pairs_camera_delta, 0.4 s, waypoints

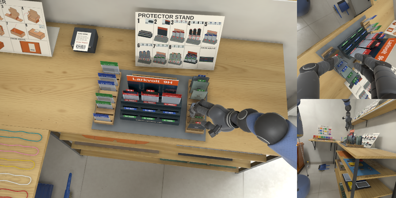R 210 74 1133, -43 2 90, -58 -77 -26, 44, tips 0 -34 176, 15 32 178, -15 32 178. Base. Camera 2200, 0 -36 -93

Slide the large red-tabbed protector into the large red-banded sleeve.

position x=+1 y=-1 z=-5 rotation rx=+15.9 ry=+3.7 rz=-23.3 grip=-1 thumb thumb_x=+0 thumb_y=+0 thumb_z=+0 index index_x=+0 index_y=+0 index_z=+0 middle middle_x=+0 middle_y=+0 middle_z=+0 | base forward=+0 left=+0 turn_left=+0.0
